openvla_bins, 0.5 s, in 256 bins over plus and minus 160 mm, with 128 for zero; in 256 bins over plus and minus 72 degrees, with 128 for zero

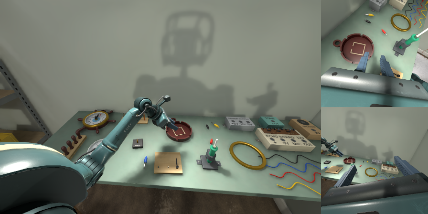R 438 152 112, -1 -49 87, 93 -33 -18, 110. L 68 93 631, 68 49 55, 26 53 -81, 34. Base. Head 28 34. Camera 566, 0 -83 -55

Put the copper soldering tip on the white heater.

128 128 128 128 128 128 255 51 107 191 129 102 110 78 128 128 128 128 128
